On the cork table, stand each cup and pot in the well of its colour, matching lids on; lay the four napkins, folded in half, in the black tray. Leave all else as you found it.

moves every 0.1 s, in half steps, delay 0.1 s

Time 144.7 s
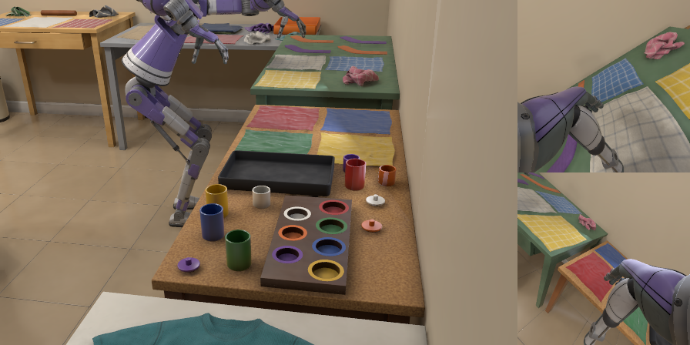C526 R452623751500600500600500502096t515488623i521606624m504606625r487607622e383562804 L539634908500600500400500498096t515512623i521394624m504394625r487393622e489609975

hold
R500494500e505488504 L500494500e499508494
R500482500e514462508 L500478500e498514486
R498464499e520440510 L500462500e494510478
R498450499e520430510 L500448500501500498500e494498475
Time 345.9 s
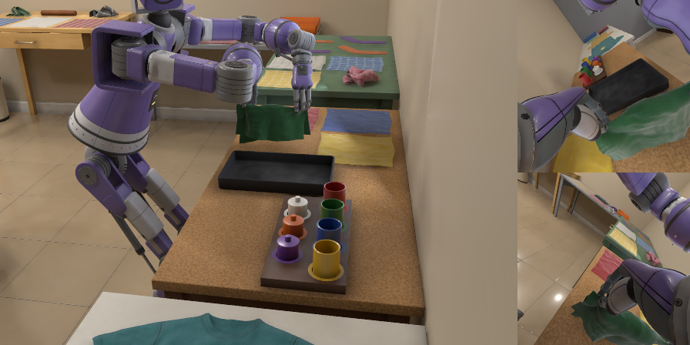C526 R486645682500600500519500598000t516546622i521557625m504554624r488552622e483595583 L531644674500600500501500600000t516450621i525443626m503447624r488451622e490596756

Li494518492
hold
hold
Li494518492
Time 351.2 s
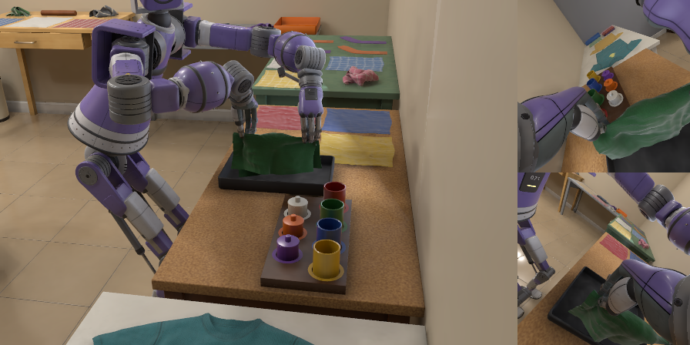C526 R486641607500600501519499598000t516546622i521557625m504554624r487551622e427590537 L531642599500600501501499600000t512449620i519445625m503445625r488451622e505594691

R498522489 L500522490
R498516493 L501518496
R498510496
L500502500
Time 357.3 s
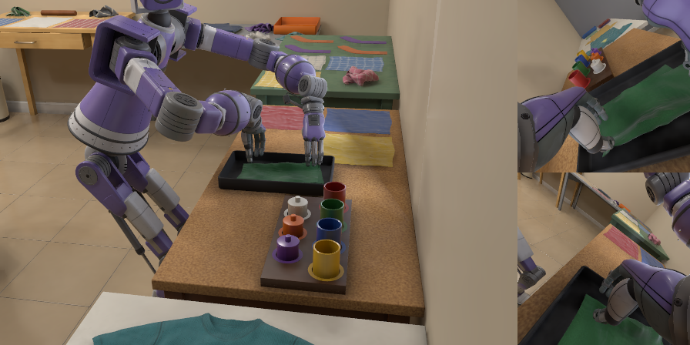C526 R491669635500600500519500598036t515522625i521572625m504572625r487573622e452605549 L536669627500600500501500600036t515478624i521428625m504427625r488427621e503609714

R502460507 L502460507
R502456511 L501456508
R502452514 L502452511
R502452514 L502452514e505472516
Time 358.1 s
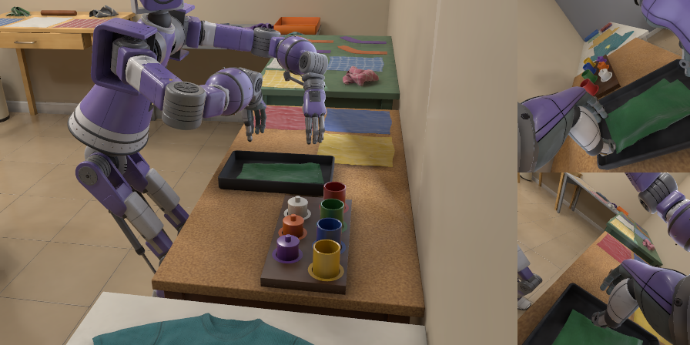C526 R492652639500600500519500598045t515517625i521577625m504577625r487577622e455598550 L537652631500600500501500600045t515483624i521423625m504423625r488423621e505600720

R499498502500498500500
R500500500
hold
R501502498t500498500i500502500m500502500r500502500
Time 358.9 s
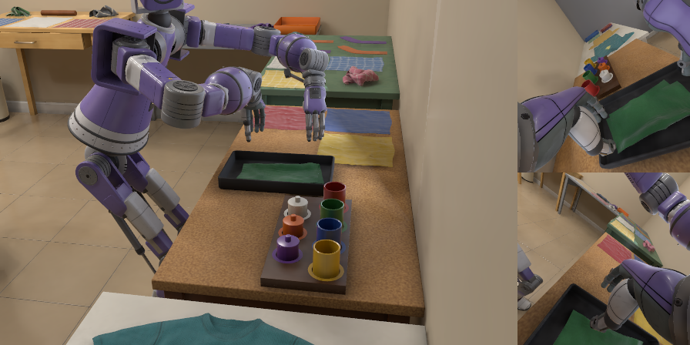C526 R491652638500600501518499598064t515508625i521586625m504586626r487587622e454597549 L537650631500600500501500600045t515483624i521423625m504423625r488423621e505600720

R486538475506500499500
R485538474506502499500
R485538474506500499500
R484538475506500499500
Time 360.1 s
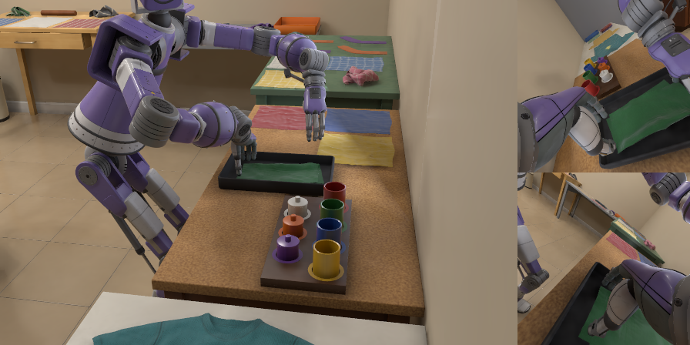C526 R484674627502599510518490598075t515502625i521592625m504591625r487592622e438605543 L537650631500600500501500600045t515483624i521423625m504423625r488423621e505600720

R500514500
R500510500e504498501
R500508500
R502506501501500498500
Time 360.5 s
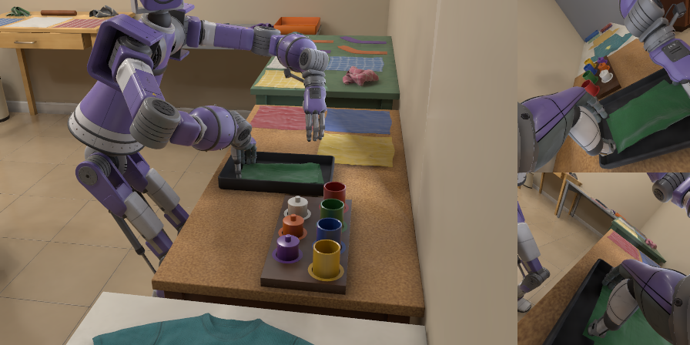C526 R484676627502599510518490598075t515502625i521592625m504591625r487592622e438606543 L537650631500600500501500600045t515483624i521423625m504423625r488423621e505600720

R500506500
hold
hold
R500506497t500501500
R499504494t500502500
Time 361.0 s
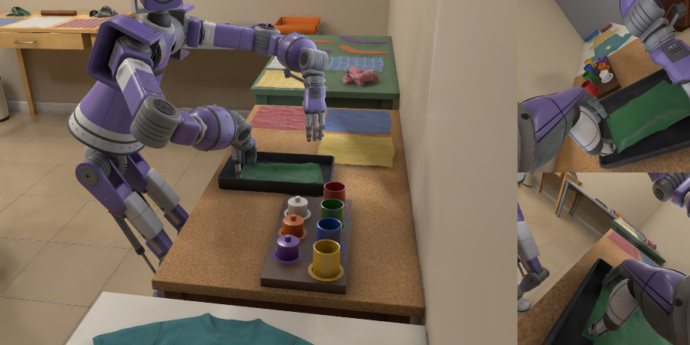C526 R484676627502600510518490598076t515501624i521592625m504591625r487592622e439606543 L537650631500600500501500600045t515483624i521423625m504423625r488423621e505600720

R500504490
R502504487t499500500
R502504484
R503504482
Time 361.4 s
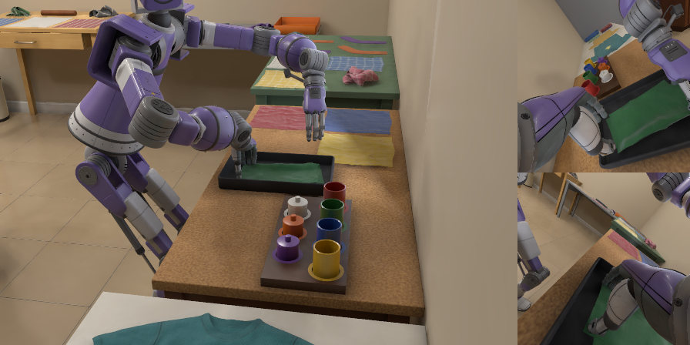C526 R484676625502599510518490598073t516504625i521592625m504591625r487592622e438606543 L537650631500600500501500600045t515483624i521423625m504423625r488423621e505600720

R506504482t499497500
R508504483
R506502485t499496500
R507502488t499497499
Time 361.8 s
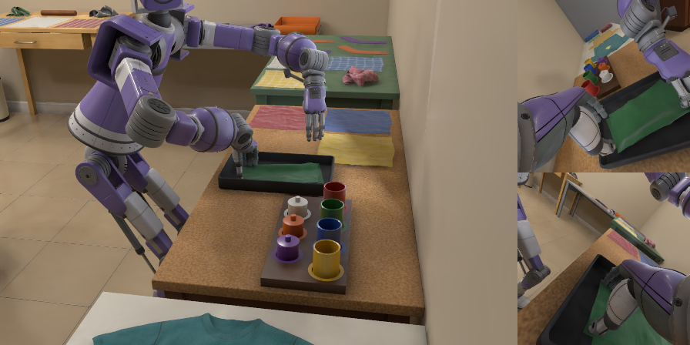C526 R485676622502599510518490598074t515503625i521592625m504591625r487592622e436605542 L537650631500600500501500600045t515483624i521423625m504423625r488423621e505600720

R507502490t499497499
R506502492
R504502495
hold
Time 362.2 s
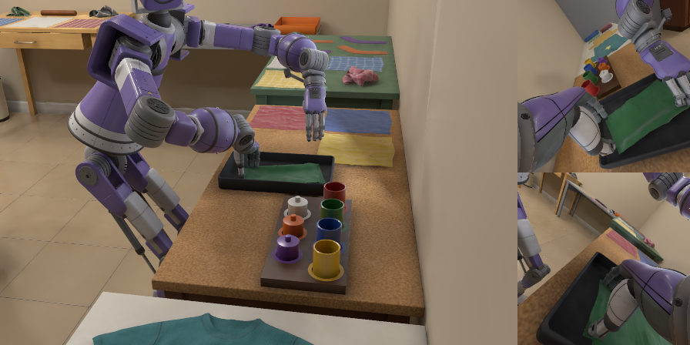C526 R486676620502599510518490598076t514501624i521592625m504591625r487592622e436605542 L537650631500600500501500600045t515483624i521423625m504423625r488423621e505600720

hold
R500492500t500500501 L499500504
R500480500 L500502510
R500464500t500501501 L498502519
R499456504 L498502526
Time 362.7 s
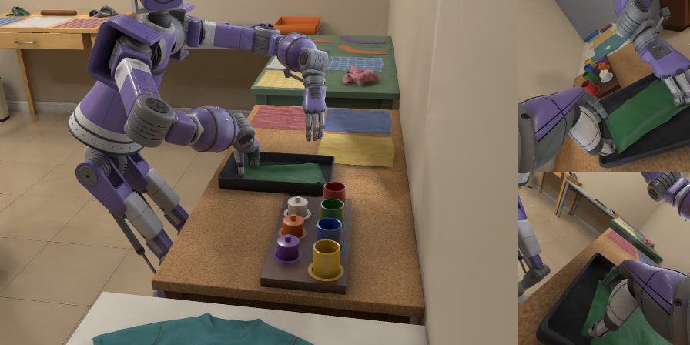C526 R487675620502599510518490598077t514500624i521592625m504591625r487592622e435604542 L537650632500600500501500600045t515483624i521423625m504423625r488423621e505600721

R500454513t501501500 L497502535
R501458526499500502500i500498500m500498500r500498500 L497504540
R503462547497500500500t501503500e536488509 L496504549
R503464567494500501500t500503500i499496500r500496500 L497506555
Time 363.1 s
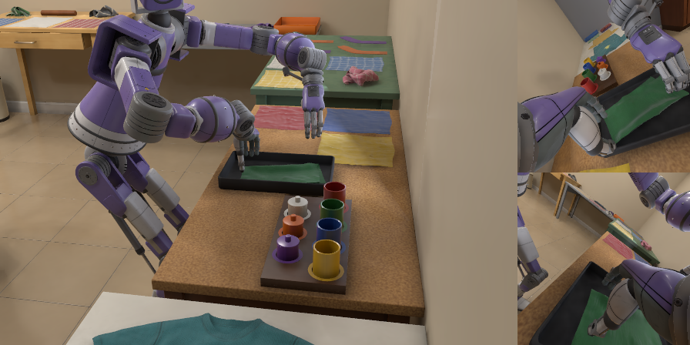C526 R487666622502599510518490598075t515501625i521592625m504591625r487592622e436602541 L536651638500600500501500600045t515483624i521423625m504423625r488423621e504600727

R501464583494500501500t500513500i499491500m500496499 L496508559
R501466593496500502500t500502500i500496500m500496500r500496500 L496508559e480498550
R503474597497500500500t500502500 L496508559499500502500e479500549
R503482600497500500500t500501499i500497500m500498500r500496500 L496510559497500500500e477502550
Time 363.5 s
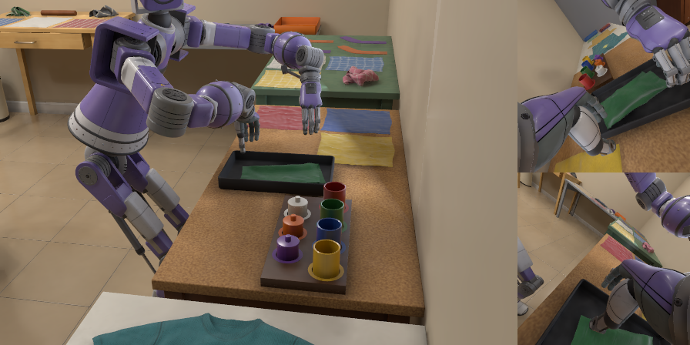C526 R487659638501600506518494598061t515510625i521584625m504587625r487588622e449601547 L535652650500600500501500600045t515483624i521423625m504423625r488423621e500601737

R504494602t500500499i500498500m500498500r500498500 L495516561e476506549
R504502598t500503500i500496500m500495500r500496500 L496514559497500500500e474504545
R505506601t500504500m500498500 L497512560
R503506600t500511500i500494500m500497500r500495500 L497512558
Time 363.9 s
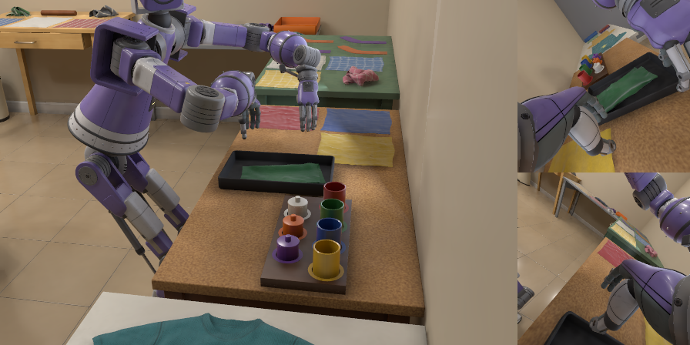C526 R488657661501600505518495598058t515510624i521582625m504583625r487584622e469605565 L534655664500600498501502600045t515483624i521423625m504423625r488423621e494602749

R504506602t500504500i500498500m500497500 L494516558499500502500
R504506598t500506500i500496500r500496500 L497514555497500500500
R504506598t499500500i500499500r500498500 L496512549
R502506594t500502500i500498500r500498500e536512592 L498508543
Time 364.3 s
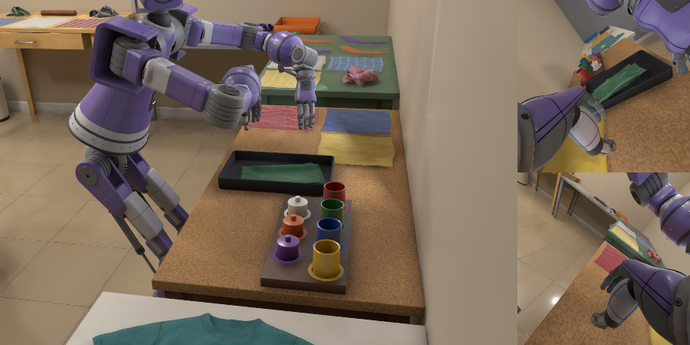C526 R489658679501600505518495598048t515516624i521578625m504580625r487579622e478609579 L534657674500600497501503600045t515483624i521423625m504423625r488423621e489603755

R504506582500500500500t500509499i500494500m500497500 L497508535
R504504565t500501500i500499500m500499500 L497506528499500502500
R503502547t500497500i500501500m500498500 L498504519
R500502530 L500504513
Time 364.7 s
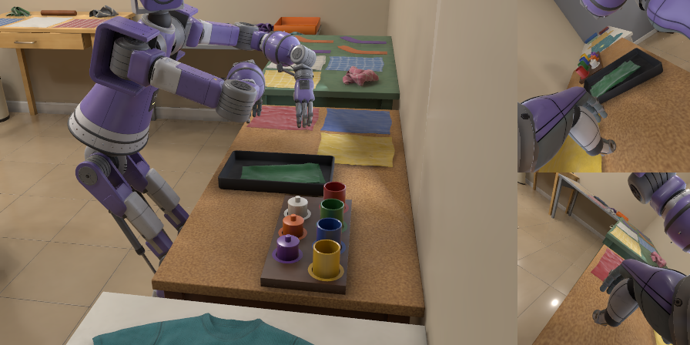C526 R489659696501600504518496598039t515522624i521574625m504578625r487578622e484611596 L533659682500600496501504600045t515483624i521423625m504423625r488423621e486603760

R500502513t500497500
hold
hold
hold
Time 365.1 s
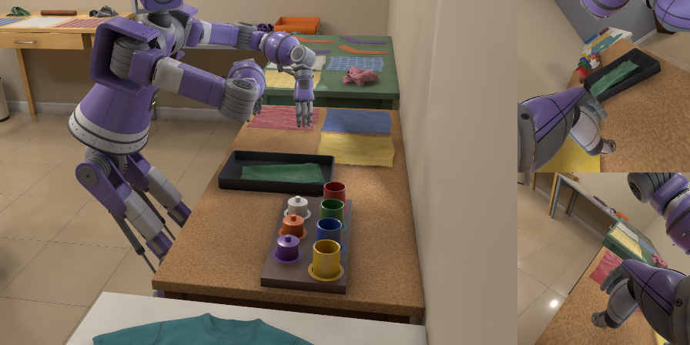C526 R489660700501600504518495598045t515517624i521577625m504577625r487578622e484612600 L533660683499600496501504600045t515483624i521423625m504423625r488423621e485603761

hold
R500500500
B500502500
B500507500
L499500502 B500512500
L499500504498500499500 B500517500
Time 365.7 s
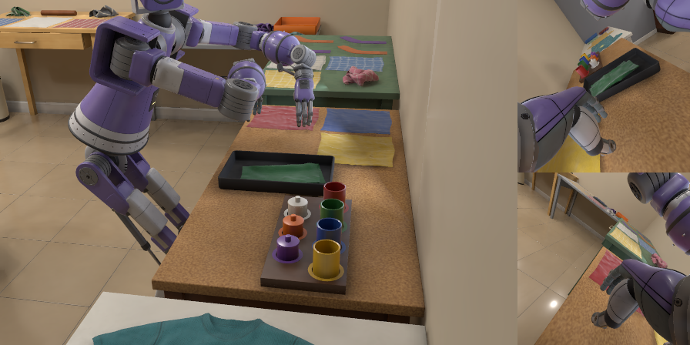C526 R490659702501600505518495598045t515517624i521577625m504577625r487578622e484612601 L533659685500600496501504600045t515483624i521423625m504423625r488423621e485603762

B500522500
B500526500
B501530501
B501533501
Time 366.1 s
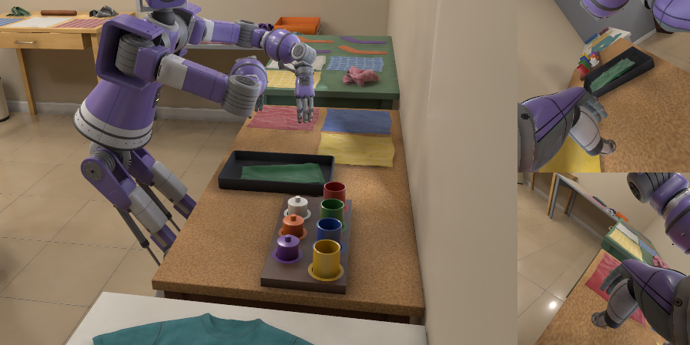C526 R491660711501600505518495598045t515517624i521577625m504577625r487578622e486612609 L535659694500600495501505600045t515483624i521423625m504423625r488423621e486603770

B500536500
B500537500
B500539500
B500539501
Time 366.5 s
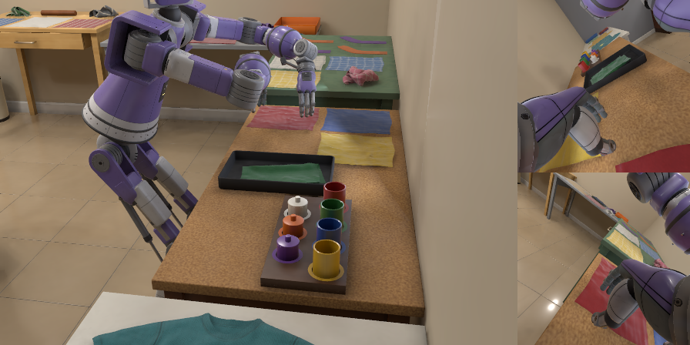C526 R494660728501600504518495598045t515517624i521577625m504577625r487578622e489612627 L538659711500600495501505600045t515483624i521423625m504423625r488423621e490603788

B500540500
B501539501
B501536500
B500534500
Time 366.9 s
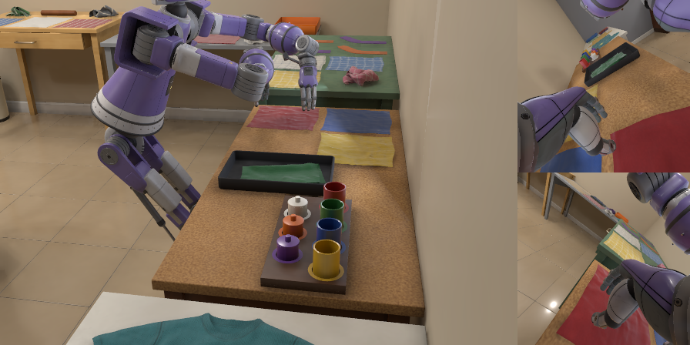C526 R497660742501600504518496598045t515517624i521577625m504577625r487578622e492612639 L541659726500600495501505600045t515483624i521423625m504423625r488423621e492603801

B500531500
B500529501
B500525501
B500521500
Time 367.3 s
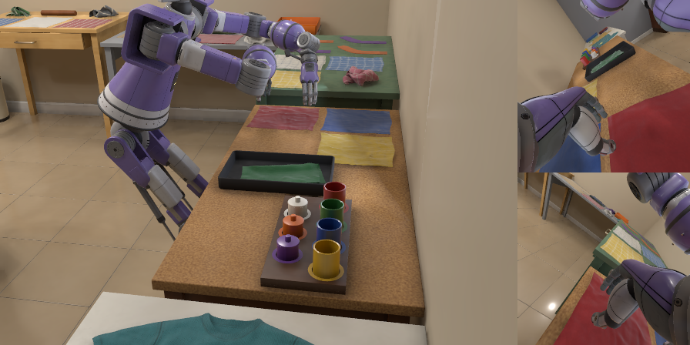C526 R499660755501600504518496598045t515517624i521577625m504577625r487578622e494612652 L543659738500600495501505600045t515483624i521423625m504423625r488423621e494603814

L500500497 B500516500
B500511500
B500506500
hold
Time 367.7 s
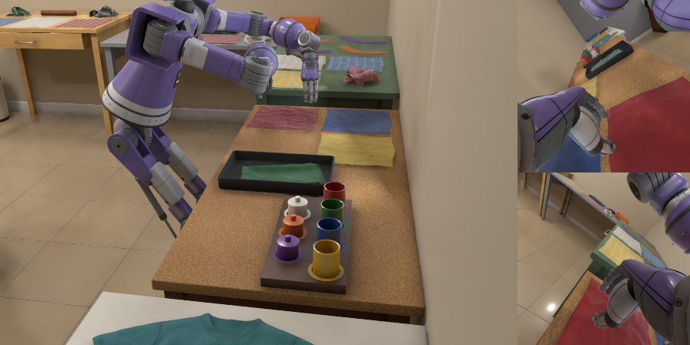C526 R501660761501600504518496598045t515517624i521577625m504577625r487578622e496612660 L544660744500600495501505600045t515483624i521423625m504423625r488423621e495603821

hold
hold
hold
hold
R500510500 L501510498
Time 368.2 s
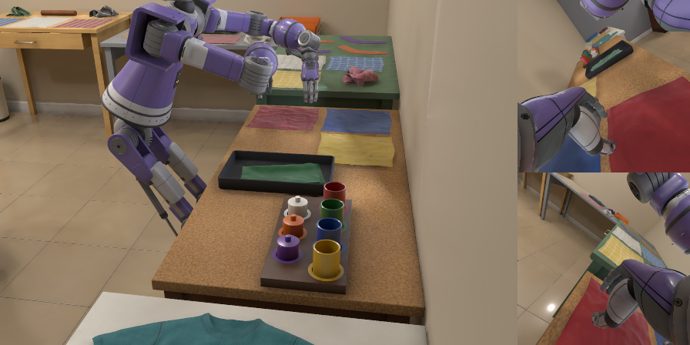C526 R501660761501600504518495598045t515517624i521577625m504577625r487578622e496612660 L544660744500600495501505600045t515483624i521423625m504423625r488423621e495603821

R501524498 L502522497
R505540496 L505540496
R505550496 L506550495
R505554496 L506556495
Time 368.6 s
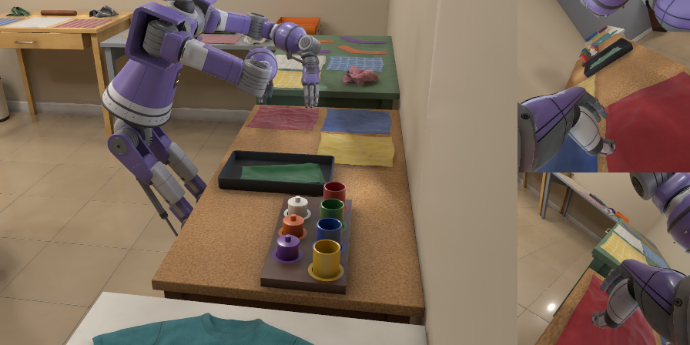C526 R501665760501600504518495598045t515517624i521577625m504577625r487578622e495615660 L545665744500600495501505600045t515483624i521423625m504423625r488423621e496605820

R505554496500502500500 L506554495
R504540498 L505540496
R501528498 L502528497
R501518498 L501518498
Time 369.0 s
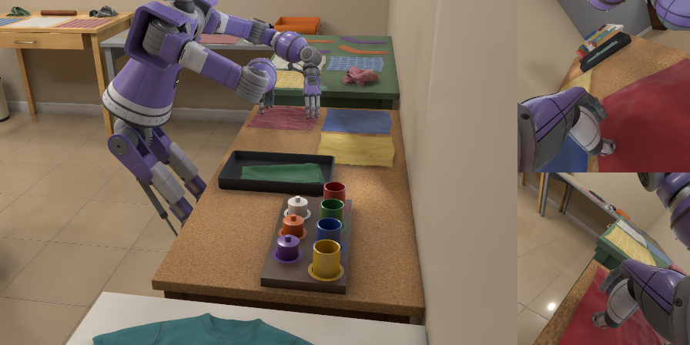C526 R502675760501600504519496598045t515517624i521577625m504577625r487578622e492620660 L546675743500600495501505600045t515483624i521423625m504423625r488423621e497610817

R500514500 L500514500500502500500
R500512500 L502512501
R500512503 L500512500
R502512501 L500512500
